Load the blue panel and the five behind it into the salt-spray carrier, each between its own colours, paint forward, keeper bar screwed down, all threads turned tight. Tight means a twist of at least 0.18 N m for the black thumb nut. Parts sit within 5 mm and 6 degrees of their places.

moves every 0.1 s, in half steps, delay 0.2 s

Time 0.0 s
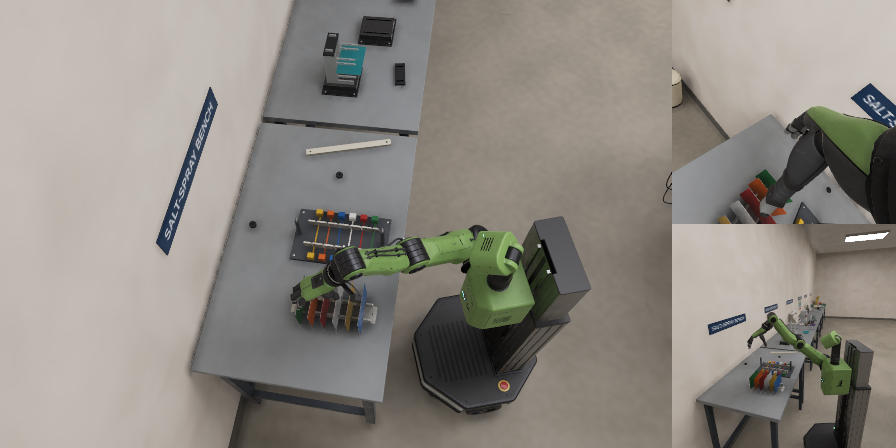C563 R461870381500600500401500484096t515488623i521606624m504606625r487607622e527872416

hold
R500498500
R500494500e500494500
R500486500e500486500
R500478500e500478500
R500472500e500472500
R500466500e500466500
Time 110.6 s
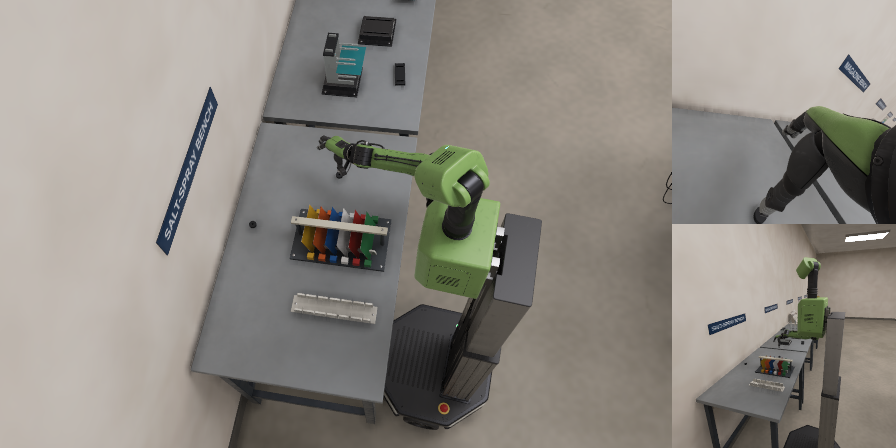C563 R463922537472594516441469575096t515488623i524601626m506607625r490540566e563878490

hold
R502498498
hold
hold
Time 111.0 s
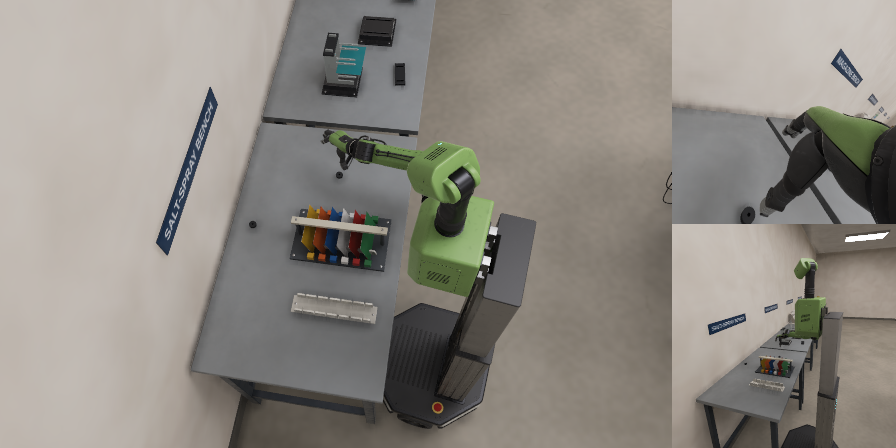C563 R465923543473595517444470577096t515488623i524601626m506607625r490540566e563878491

hold
hold
hold
hold
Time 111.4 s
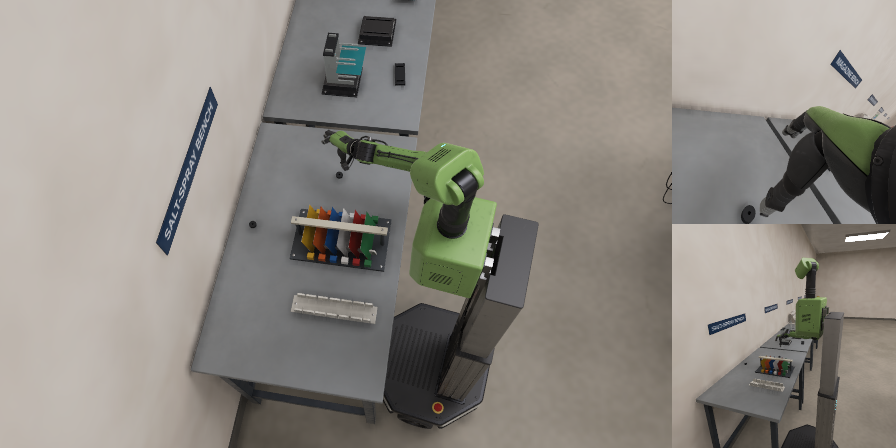C563 R466922542472595517444469577096t515488623i524601626m506607625r490540566e563878491

hold
hold
B500500500
hold
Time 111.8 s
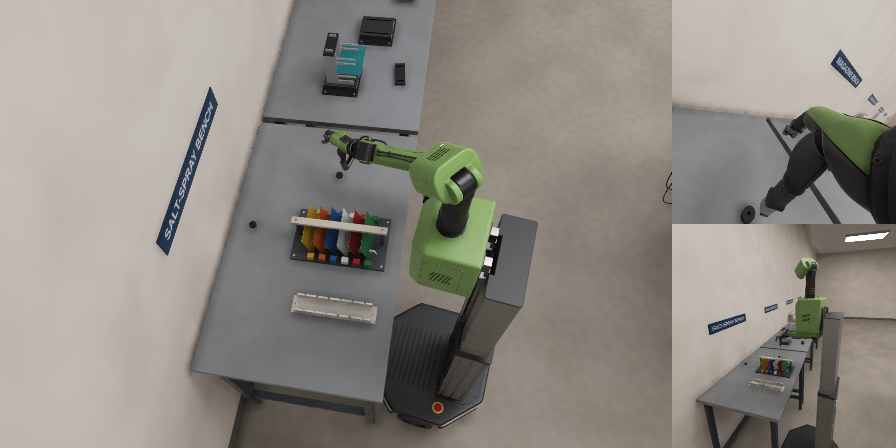C563 R466922542472594518445469577096t515488623i524602626m506607625r490540566e563878491

hold
hold
hold
hold
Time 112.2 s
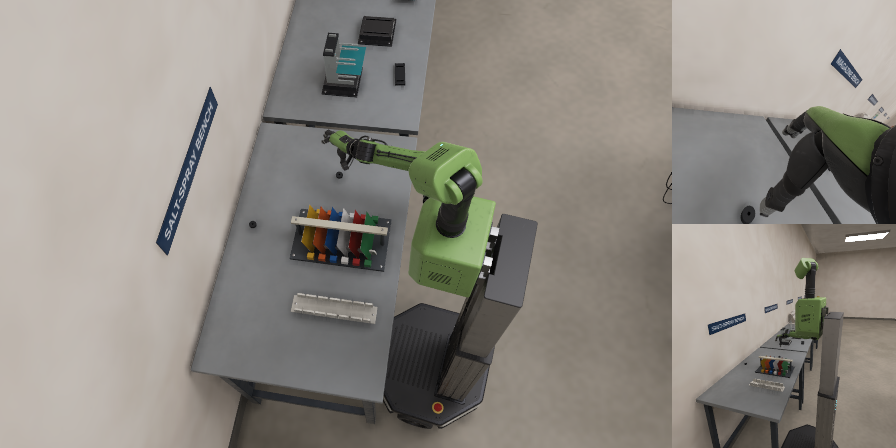C563 R466922542472595517445469577096t515488623i524602626m506607625r490540566e563878491

hold
hold
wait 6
R500516500498502498500
R502534502496504497500t500510502i500498500m500495500
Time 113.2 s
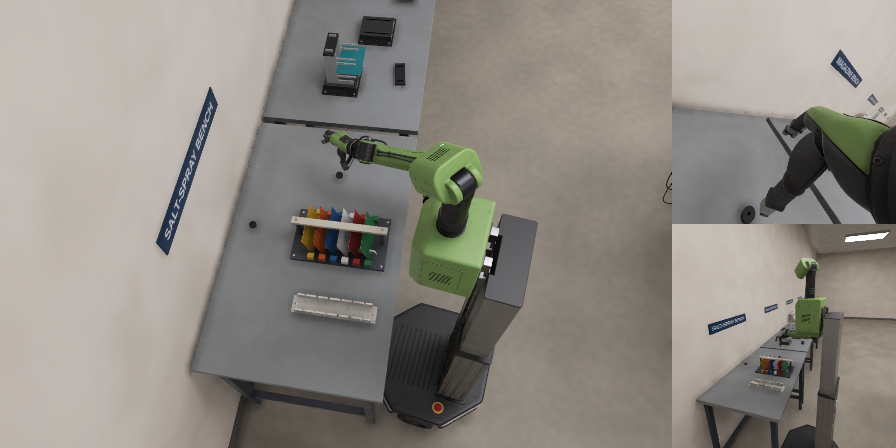C563 R466922542472595517445469577096t515488623i524602626m506607625r490540566e563878491

R503560504491506493500t500511502i500490500m500487500
R503578506489510489500t500513501m500487500
R503592506486512482500t500512500m500487500
R501590508485514478500t500511500i500493499m500488500
